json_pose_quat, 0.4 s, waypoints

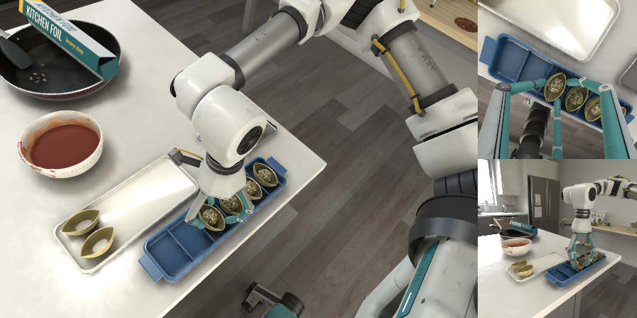R 387 14 35, 0 0 -100, -12 -99 0, 48, tips 0 -32 199, 25 14 200, -26 14 200. Base. Camera 235 261 656, 27 -51 -81, -77 -62 14
{"arm": {"position": [0.387, 0.014, 0.035], "rotation": [0.001, 0.998, -0.062, 0.001], "gripper": 0.048, "thumb": [0.000, -0.032, 0.199], "index": [0.025, 0.014, 0.200], "middle": [-0.026, 0.014, 0.200]}, "base": [0.000, 0.000, 0.000]}

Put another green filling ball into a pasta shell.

{"arm": {"position": [0.388, 0.010, 0.061], "rotation": [0.000, 0.998, -0.069, 0.000], "gripper": 0.055, "thumb": [0.000, -0.034, 0.199], "index": [0.030, 0.017, 0.199], "middle": [-0.029, 0.016, 0.200]}}
